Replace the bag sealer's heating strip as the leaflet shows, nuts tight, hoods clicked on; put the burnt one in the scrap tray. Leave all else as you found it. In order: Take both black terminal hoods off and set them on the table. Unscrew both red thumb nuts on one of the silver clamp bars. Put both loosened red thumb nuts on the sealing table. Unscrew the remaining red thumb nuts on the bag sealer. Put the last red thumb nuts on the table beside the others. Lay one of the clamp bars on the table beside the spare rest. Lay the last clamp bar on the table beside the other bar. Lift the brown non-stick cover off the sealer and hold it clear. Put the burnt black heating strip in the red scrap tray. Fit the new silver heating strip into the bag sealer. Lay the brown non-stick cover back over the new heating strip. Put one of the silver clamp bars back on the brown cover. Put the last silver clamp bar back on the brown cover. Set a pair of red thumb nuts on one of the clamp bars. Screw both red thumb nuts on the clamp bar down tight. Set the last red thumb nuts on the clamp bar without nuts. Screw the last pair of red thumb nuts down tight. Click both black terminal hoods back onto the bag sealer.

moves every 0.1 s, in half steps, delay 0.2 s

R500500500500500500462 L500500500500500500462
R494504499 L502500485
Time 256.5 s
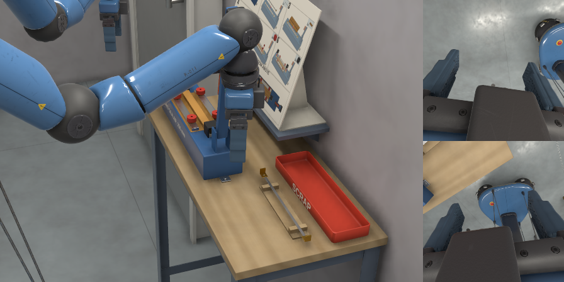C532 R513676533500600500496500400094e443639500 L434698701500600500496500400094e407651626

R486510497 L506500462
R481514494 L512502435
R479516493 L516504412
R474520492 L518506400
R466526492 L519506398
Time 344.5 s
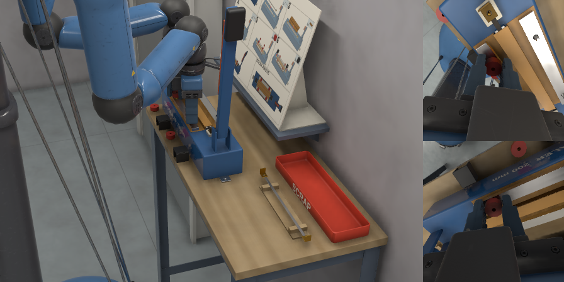C532 R489718631500600500494500600033e454665559 L479719662500600500590500456023e400666647

R500498500500508500500 L500500500500508500500
R500500500500546500500 L500500500500546500500
R500500500500586500500 L500500500500586500500
R500500500498604499500 L500500500500604500500
R500498500498606499500 L500500500500606500500
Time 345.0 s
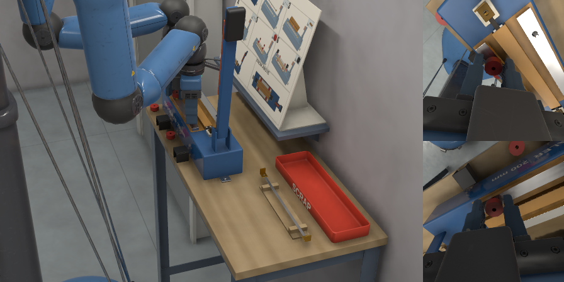C532 R489718631500600500500500600029e454665559 L479719661500600500587500450029e400666647

R500498500500608500500 L500500500500608500500
R500500500500608500500 L500500500500608500500
R500500500500606500500 L500498500500606500500
R500500500500606500500 L500498500500606500500
R500500500500608500500 L500500500500608500500
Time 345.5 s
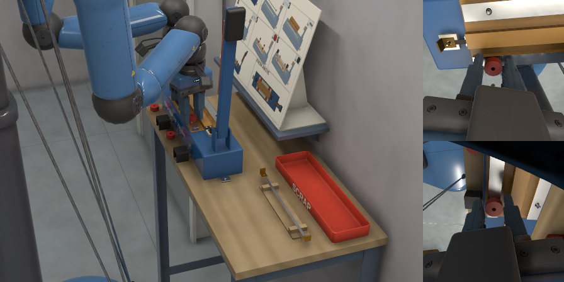C532 R489718631500600500589500546029e454665559 L479719661500600500496500400029e400666647

R500500500500608500500 L500500500500608500500
R500498500500608500500 L500500500500608500500
R500498500500606500500 L501500498500606500500
R500500500500606500500 L501500498500606500500
R500500500500608500500 L500498500500608500500
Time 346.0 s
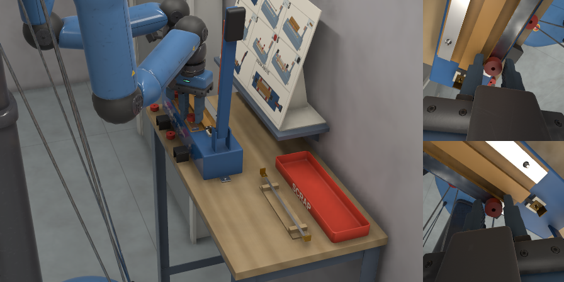C532 R489718631500600500586500449029e454665559 L479719662500600500413500451029e400666647

R498500499500608500500 L500498500501608498500
R498498499500606500500 L500500500501606498500
R500500500500606500500 L498500499500606500500
R500500500500600500500 L498500499500600500500
R500500500500562500500 L500500500500562500500
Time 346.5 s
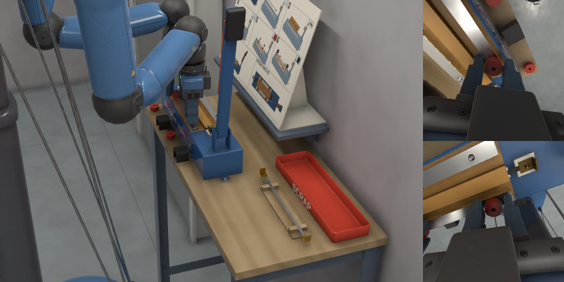C532 R489718631500600500502500400029e454665559 L479719661500600500412500548029e400666647

R500498500500522500500 L500500500500522500500
hold
R500500500501500498484 L500498500500500500484
hold
hold
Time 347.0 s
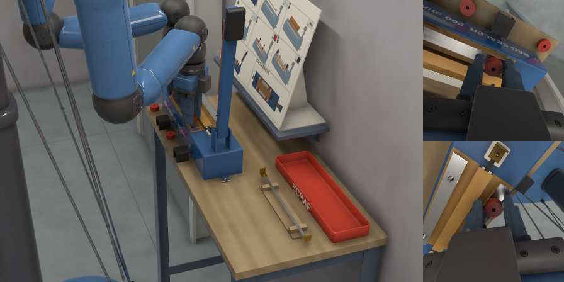C532 R489718631500600500455500411029e454665559 L479719661500600500445500583029e400666647

hold
hold
L500500500
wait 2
R500498500500454500500 L500500500500454500500
R500498500500408500500 L500500500500408500500
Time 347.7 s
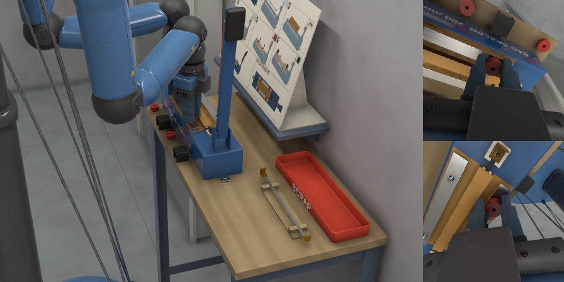C532 R489718631501600500455500411023e454665559 L479719661500600500445500583023e400666647

R498498499500394500500 L500500500500394500500
R498498499500394500500 L500498500500394500500
R498498499499392502500 L500498500500394500500
R498498499500392500500 L500498500500392500500
R498498499500394500500 L500498500500392500500
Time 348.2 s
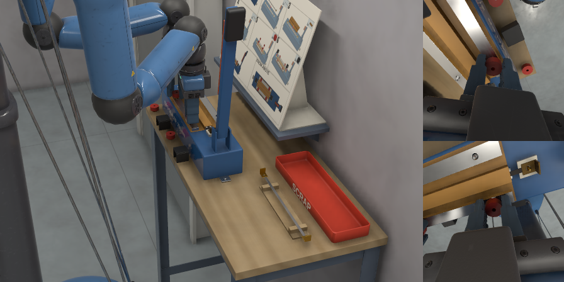C532 R489718631500600501527500404023e454665559 L479719661500600500403500524023e400666647

R498496499498394499500 L500498500500394500500
R498496499500392500500 L500498500500394500500
R498496499500392500500 L500498500500392500500
R498496499498394499500 L500498500500392500500
R498496499500392500500 L500496500500392500500
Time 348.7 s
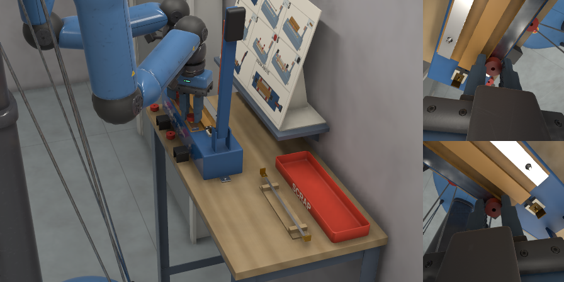C532 R489718631500600501593500463023e454665559 L479718661500600500422500438023e400666647

R500496500500392500500 L500496500500392500500
R500496500500394500500 L498496499500392500500
R501494498500394500500 L498496499500394500500
R501494498500392500500 L498496499500394500500
R500494500501392498500 L498496499500392500500
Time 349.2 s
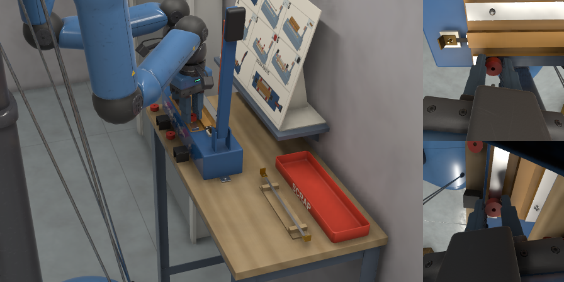C532 R489718631499600500574500568023e454665559 L479718661500600500522500403023e400666647

R500494500501400498500 L498494499500400500500
R499498497500438500500 L498498499500438500500
L500500500
R500500500
R500500500500500500500
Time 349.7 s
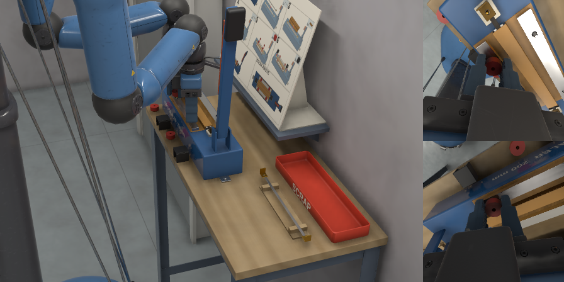C532 R489718631500600500498500600023e454665559 L479718661500600500588500452023e400666647

L500500500500500500500
R500496500 L500496500
R500482500 L500482500
R500470500500504500500 L497470501500502500500
R497476501500524500500 L490478506500518500500
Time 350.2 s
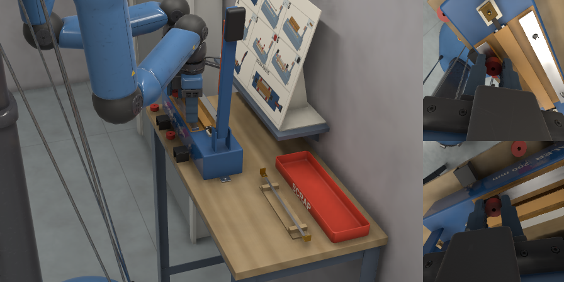C532 R489717631500600500494500600023e454665559 L479718662500600500590500456023e400666647

R493492500500546500500 L479492513500536500500
R490500501500560500500 L471500518500550500500
R490500501500568500500 L468500521500556500500
R492500502500570500500 L467502522500558500500
R492500502499570502500 L468502521500558500500
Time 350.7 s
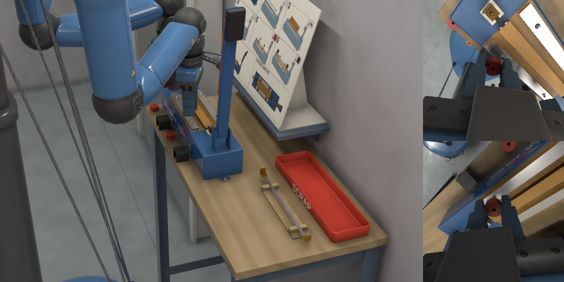C532 R488713631500600500518500598023e454665559 L476713663500600500580500440023e397666646

R490500501499570502500 L471502518502552501500
R489500503500572500500 L477504517502544501500
R492500502500572500500 L485526510502526501500
R492500502500572500500 L495552501
R490500501500572500500 L500570500500500500500
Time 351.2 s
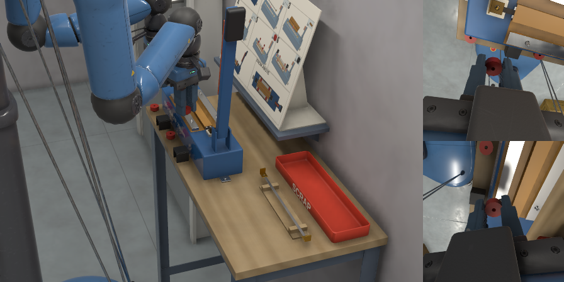C532 R485713631500600500580500561023e454665559 L467714669500600500535500406023e391665644

R490500501500572500500 L500578500
R492500502500570500500 L502572501
R492500502500570500500 L500560500
R490500501500572500500 L500542500
R490500501500572500500 L498526499500500500510
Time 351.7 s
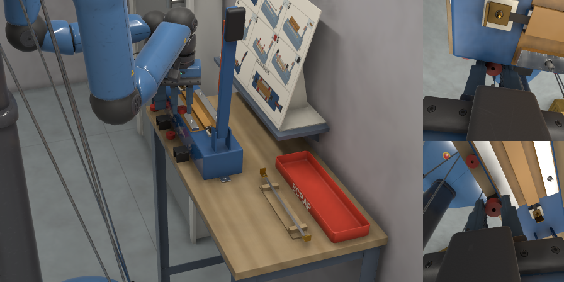C532 R483714632500600500600500497023e453665558 L466733670500600500532500405023e391665644

R490500501500572500500 L498512499500500500507
R490500501499572502500
R490500501500570500500
R492500502500570500500
R492500502502566501500
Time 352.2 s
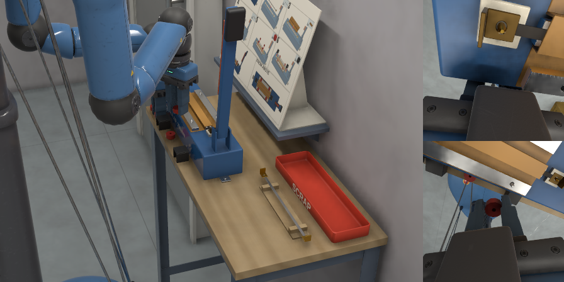C532 R480714632500600500575500434023e453665558 L466739670500600500532500405026e392665644

R493504500502554501500
R496526500500532500500
R498552499
R500570500
R500578500
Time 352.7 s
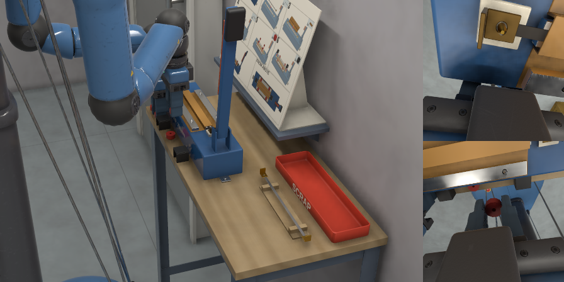C532 R478716633500600500532500405023e452665558 L466739670500600500532500405030e392665644

R502572501
R500560500
R500542500
R498526499500500500510
R500512500500500500507
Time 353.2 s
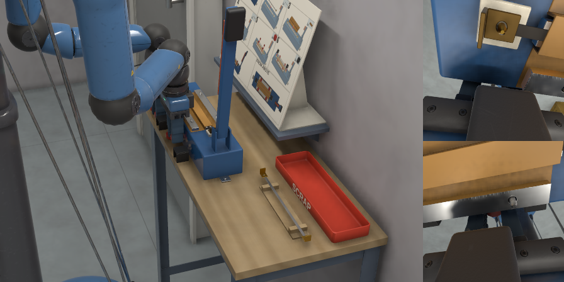C532 R479734633500600500532500405023e453665558 L466739670500600500532500405030e392665644

hold
R500500500
hold
hold
hold
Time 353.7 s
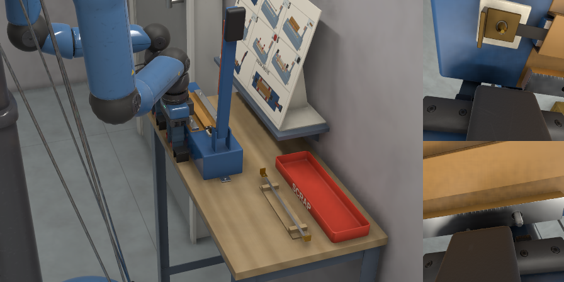C532 R479739633500600500532500405030e453665559 L466739670500600500532500405030e392665644

hold
R500478500 L500478500
R500452500 L500452500
R500428500 L500426500
R498412499 L500410500
R500410500 L500410500
R503422502500504500492 L501422503500504500500
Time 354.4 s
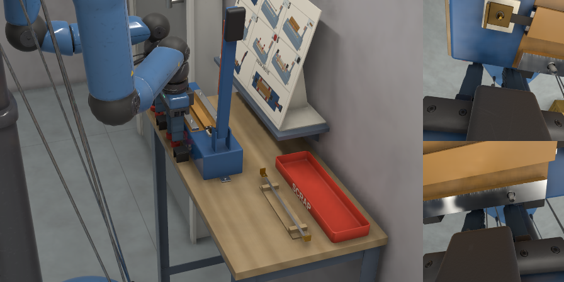C532 R479730633500600500532500405030e452665557 L466730670500600500532500405030e390665644

R513456514500526500500 L501452522500526500500
R522488526500552500500 L504482541499552502500
R530502536497568501500 L503494555499568502500
R534502540500576500500 L503494559500574500500
R534502540500578500500 L504492562500576500500
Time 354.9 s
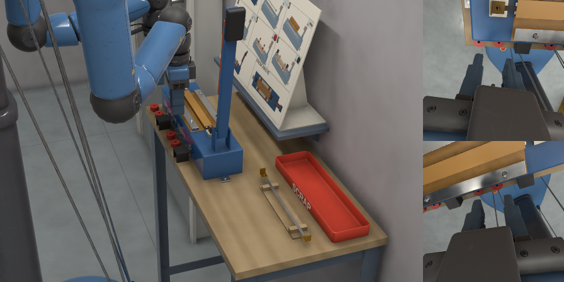C532 R481714635500600501512501401029e454665561 L466713674500600500513500401030e393665644

R534504538500578500500 L501492558502574501500
R534502538501578498500 L499494546503560499500
R533502539501578498500 L501496531501542498500
R533502539501578498500 L501498514500522500500
R532502537500574500500
